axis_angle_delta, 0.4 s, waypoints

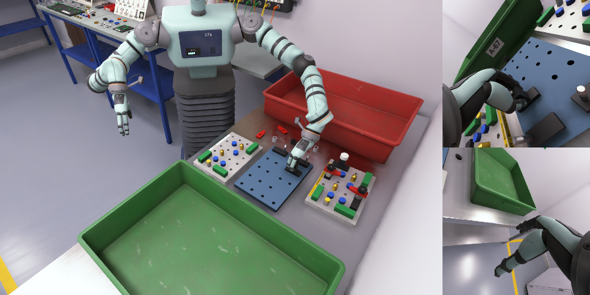R 509 -291 192, 0 0 -100, 100 0 0, 81, tips 13 -10 103, 18 89 104, 3 90 105. L 651 313 51, 0 0 -100, -70 71 0, 17, tips 13 -26 104, 20 -55 105, 5 -56 105. Base. Camera 1327 1 783, -74 4 -67, 8 100 -3

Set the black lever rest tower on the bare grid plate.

right position: 0.0 0.0 0.0; thumb: 0.0 0.0 0.0
left position: -0.2 -0.1 2.5; rotation: 1.00 0.06 -0.06 0.1; gripper: 0.2; thumb: 0.1 -1.8 -0.7; index: -0.1 1.0 -0.3; middle: 0.0 0.9 -0.3
base: 0.0 0.0 0.0
